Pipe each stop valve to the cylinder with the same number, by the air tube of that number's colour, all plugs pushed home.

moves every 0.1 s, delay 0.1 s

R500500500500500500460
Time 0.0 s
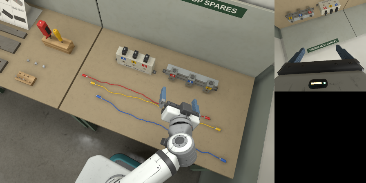C569 R540674310512550586408473528110e458648206

R501505501498499499460
R503514502495497498460
R505526504491494496500
R508535505487491495460
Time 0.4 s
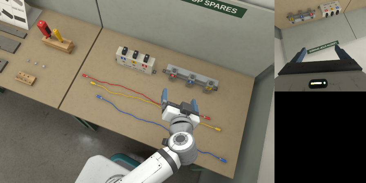C569 R541677310511553584407475528101e459648207

R509540505485490493460
R511540505484489493460
R511538504485489493462
R512536503485489493500
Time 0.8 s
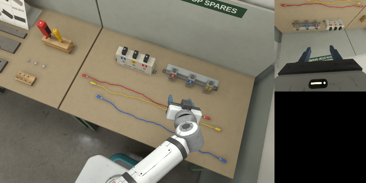C569 R545694313505570571402490516061e468645212

R513534503485488492500
R513531503486488492500
R515530503486488492500
R516528503486488492500
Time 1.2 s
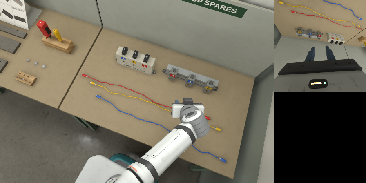C569 R551709314503583556400503500036e478644220

R516527503486488492500
R517525503487488492500
R518523503487487492500
R520521504487487491500
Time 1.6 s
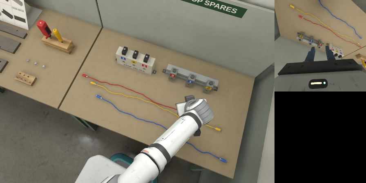C569 R558720316505592539403513481036e488644229

R521520504487488491500
R521518504488488491500
R522516504488487491500
R523514505488487491500
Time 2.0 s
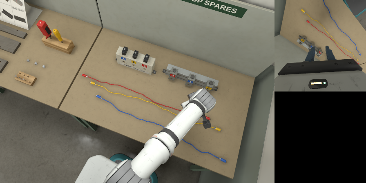C569 R566728317511597523410520460036e496646238

R523513505487487491500
R523512505487488491500
R523510504488488490500
R524509505488487490500
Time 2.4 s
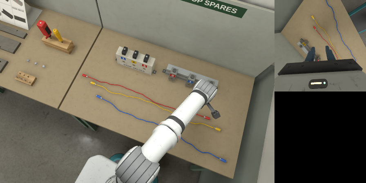C569 R575733319519598510421521443036e503650247

R524507505487487490500
R525506504487488490500
R525504504487489490500
R525502503487489491500
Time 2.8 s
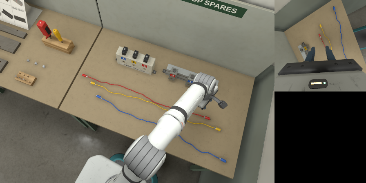C569 R586736321534594495437519424036e508654255

R524501503487489491500
R525501503487489490500
R524499502487489489500
R523498501486489490500
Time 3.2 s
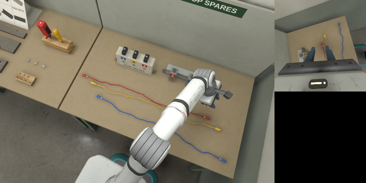C569 R597737323549586484453511413036e512658262

R521499502487490491500
R517503504490492492500
R511508504494495495500
R505511502
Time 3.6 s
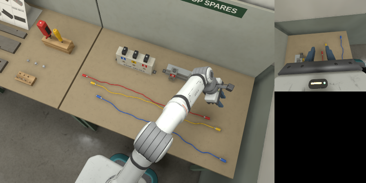C569 R605738324561576478465501406036e515661267

R502510501
hold
hold
hold
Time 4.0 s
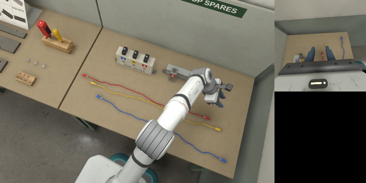C569 R606741325562576478466500406036e516663269

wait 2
R500501500
R500505500e499505500
R500510500e499511500
R500516500e499517500
R500520500e499520500
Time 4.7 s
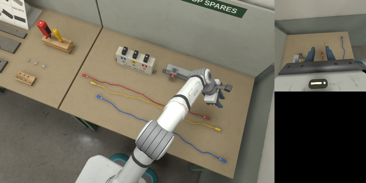C569 R606742325562576478466500406036e516665269

R500525499e500522501
R500527500e501522501
R500523500e500521501
R500520500e499520500
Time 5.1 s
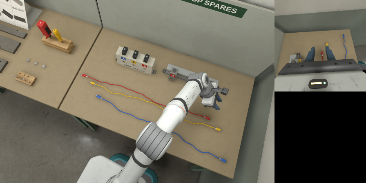C569 R606753325562576478466500406036e517674269

R500519500e499520500
R500519500e499520500
R500520500e499521500
R500521500e499521500
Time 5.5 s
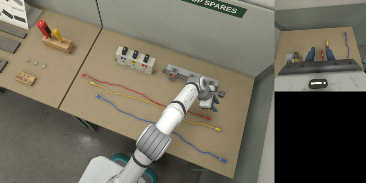C569 R606762325562576478466500406036e517682270

R500521500e500521500
R500520500e499520500
R500520499e499520500
R500520499e499520500
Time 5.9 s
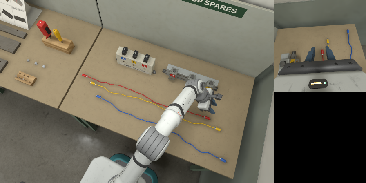C569 R606771325562576478466500406036e517691270

R500520500e499521500
R500520500e499521500
R499520500e499521500
R500521500e500521500
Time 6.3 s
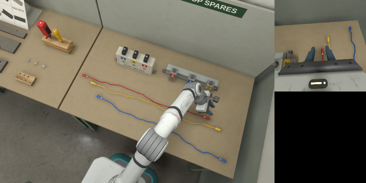C569 R606779325562576478466500406036e517700269

R500521500e500521500
R500520500e500521500
R500520500e499521500
R500520500e499521500
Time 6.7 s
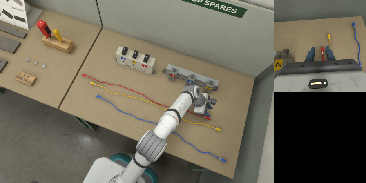C569 R606788325562576478466500406036e517709269

R500517500e499520499
R500511499e498516498
hold
R500501500
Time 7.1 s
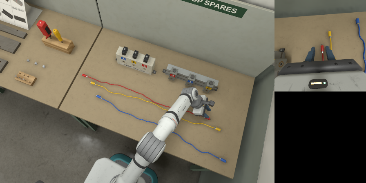C569 R606795325562576478466500406036e516717269

hold
hold
hold
R501505497
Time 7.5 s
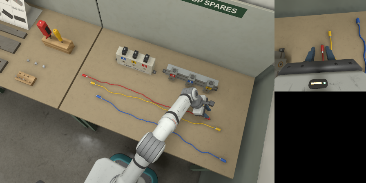C569 R606795325562576478466500406036e516717269

R503511495500499499500
R506518493
R507522493
R506523495
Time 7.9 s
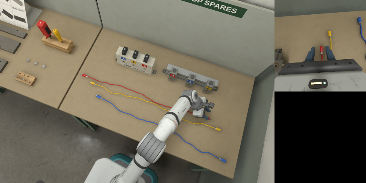C569 R607799323562575478467500406036e517718269

R504520497500499500500
R502514499
R501508499
hold
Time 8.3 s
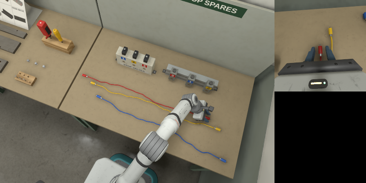C569 R609807322563575479467500405036e520720271

hold
R500500500
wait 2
R496500501500502500494
R494500502499503501500
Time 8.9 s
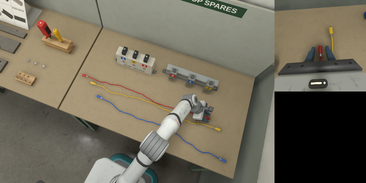C569 R609808322563575479467500406036e520720271

R495500502
hold
hold
R500500500501500500470
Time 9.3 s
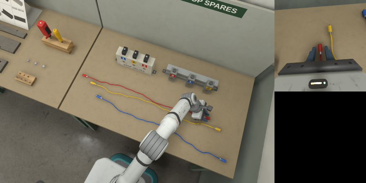C569 R607808322561575476465499406030e520720272

hold
R500499500500500500500
hold
hold
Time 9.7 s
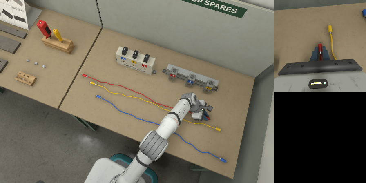C569 R607808322561575477465500406013e520720271

hold
R499494501500496500500
R498487502500492500500
R495480504500487500500
R491478507500483500500
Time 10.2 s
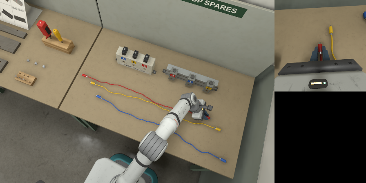C569 R607806323563575480470500405013e518719270

R485479510500481500500
R480481511501481500500
R476485514501482500500
R472487515500482500500
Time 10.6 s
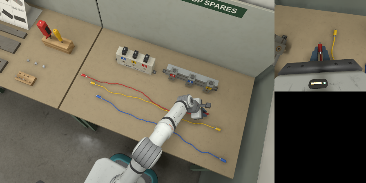C569 R601797326566575497495500400013e511712262

R469490518500481501500
R467492519500481501500
R466495520500481500500
R464497521500481500500
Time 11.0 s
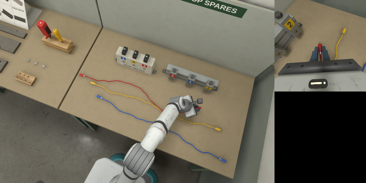C569 R590793333565575512519500402013e504707256

R463498522501482500500
R463499523501482501500
R464500524500481501500
R466501523500481500500
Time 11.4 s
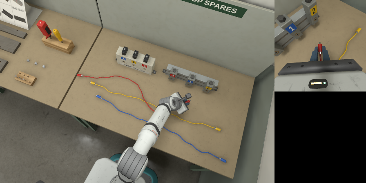C569 R573792343558575531547500412013e498705253

R467501523500481500500
R469502523500481501500
R472503524500481501500
R475505523501482500500
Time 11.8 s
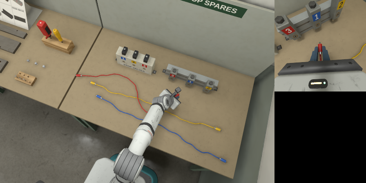C569 R561792351549575544567500426013e495704252

R479505522500481500500
R484505521500481500500
R490505518500483500500
R494506515500486500500
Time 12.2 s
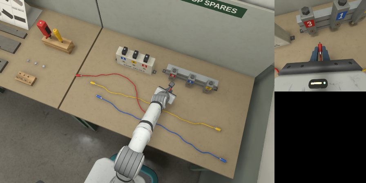C569 R551794361536575556584500446013e496705255

R497503510501489500500
R499502507501493500500
hold
R500500501500499500500
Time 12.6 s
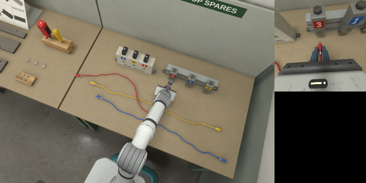C569 R549796367524575562593500463013e498706258

hold
hold
hold
hold
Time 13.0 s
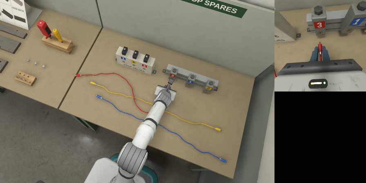C569 R549796367524575562593500464013e498707258

R503499503499500500500
R506498508
R509498513
R509499515500500501500
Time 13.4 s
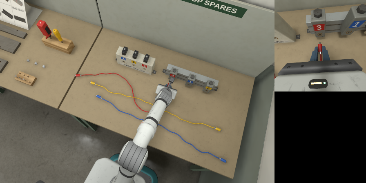C569 R551796369524575561593500464013e499707259

R507499514
R505499512500500500500
R504499511
R504500511
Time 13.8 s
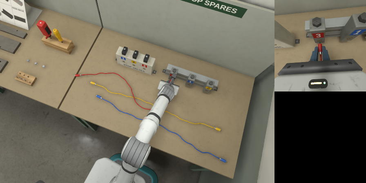C569 R553795375523575561593500464013e502710264

R505500511
R505501512501500499500
R506501515503500499500
R506501514
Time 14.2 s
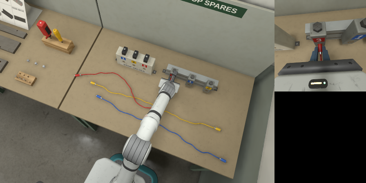C569 R554795377523576561593500464014e503711267

R506501515
R506501515504500498500
hold
hold
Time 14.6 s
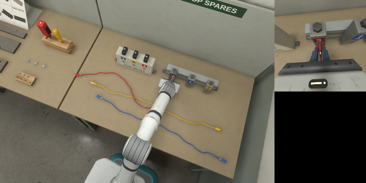C569 R554795377523576561593501464013e503712267

R504501509502500499500
R502500504500500499500
R501500500
R500500498500500500500
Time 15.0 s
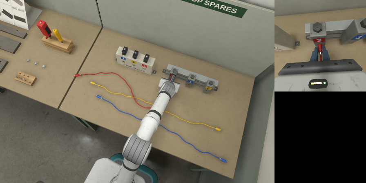C569 R554795377523577560593500464013e503711267

R499500498
hold
hold
R499500498499500500523
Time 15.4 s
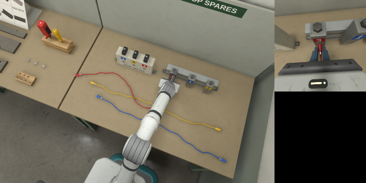C569 R554795377523576561593500464013e503711266

hold
hold
hold
R500500499
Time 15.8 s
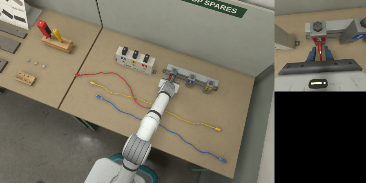C569 R554795377523577560593500464029e502711266

hold
hold
hold
R498495497500497500500
R496490494500493500500
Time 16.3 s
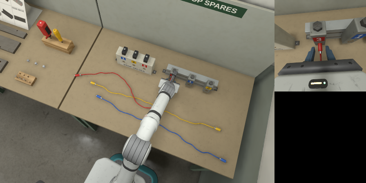C569 R554795377523577560593500465036e502711266

R493487492500488500500
R490487492500483500500
R487487493501481500500
R485487494501481501500
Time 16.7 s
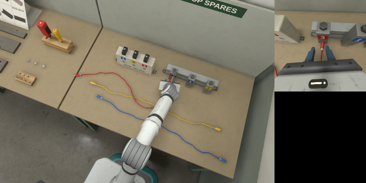C569 R551790374511577563599500483036e502709262

R480488496500481501500
R476489497500480500500
R471489498500480500500
R467490499501481500500
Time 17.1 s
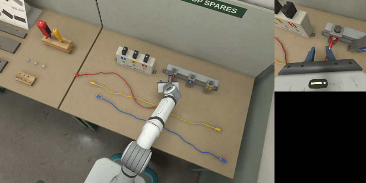C569 R542785372493576564599500511036e502708259

R462492501500481500500
R456493502500481500500
R451494505500481501500
R448495506501481501500
